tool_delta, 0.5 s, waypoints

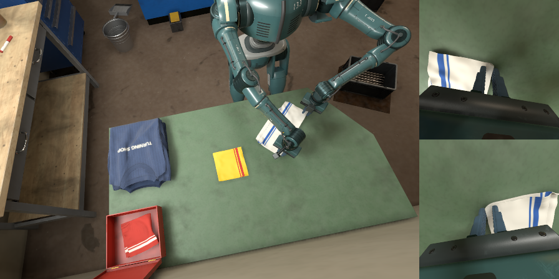R 272 1026 345, -4 100 3, -80 -5 59, 15. L 428 1023 564, -4 100 3, 81 5 -59, 15. Base. Camera 1843, -7 92 38, 100 8 0

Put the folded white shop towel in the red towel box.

R500466492517500500523 L500535492483499500523 B500500500
